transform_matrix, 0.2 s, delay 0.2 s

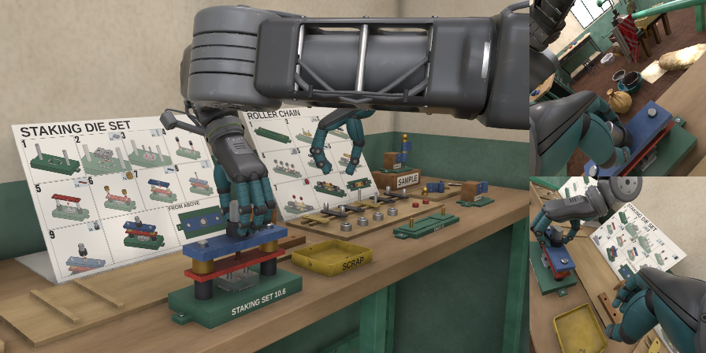R 550 43 185, 0 -1 -100, 78 62 -1, 28, tips 15 25 124, 21 68 125, 4 68 126, -12 69 122. L 516 294 125, 0 -1 -100, 100 -7 0, 30, tips 17 -26 123, 21 -71 125, 4 -71 124, -12 -71 122. Base. Camera -165 759 354, 78 -60 -18, -61 -80 0
right matrix: -0.621 0.784 -0.003 0.550 0.784 0.621 -0.005 0.043 -0.003 -0.005 -1.000 0.185; gripper: 0.028; thumb: 0.015 0.025 0.124; index: 0.021 0.068 0.125; middle: 0.004 0.068 0.126; ring: -0.012 0.069 0.122
left matrix: 0.073 0.997 -0.002 0.516 0.997 -0.073 -0.014 0.294 -0.014 -0.001 -1.000 0.125; gripper: 0.030; thumb: 0.017 -0.026 0.123; index: 0.021 -0.071 0.125; middle: 0.004 -0.071 0.124; ring: -0.012 -0.071 0.122
base: 0.000 0.000 0.000

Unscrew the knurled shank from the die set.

right matrix: -0.621 0.784 -0.003 0.549 0.784 0.621 -0.005 0.042 -0.002 -0.006 -1.000 0.185; thumb: 0.015 0.025 0.125; middle: 0.004 0.069 0.126
left matrix: -0.395 0.919 0.006 0.515 0.919 0.395 -0.004 0.295 -0.006 0.004 -1.000 0.125; gripper: 0.014; thumb: 0.017 -0.045 0.118; index: 0.020 -0.058 0.122; middle: 0.004 -0.066 0.123; ring: -0.012 -0.067 0.122
